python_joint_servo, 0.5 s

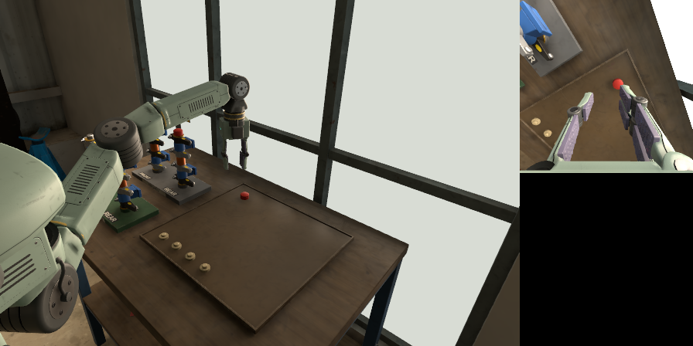R joints -20 111 94 48 71 101 -69, 875 -59 962, -1 1 -100, 64 -77 -1, 43. Torso joints 582. Base. Camera 0 -486 1443, 82 32 -47, 37 -93 2
arm.servo_j([-0.351, 1.944, 1.646, 0.846, 1.242, 1.771, -1.205])
arm.gripper.move(0.043)
torso.move(0.582)
base.move(0.000, 0.000, 0.000)

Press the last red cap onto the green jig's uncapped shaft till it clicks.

arm.servo_j([-0.299, 1.856, 1.688, 0.851, 1.286, 1.673, -1.245])
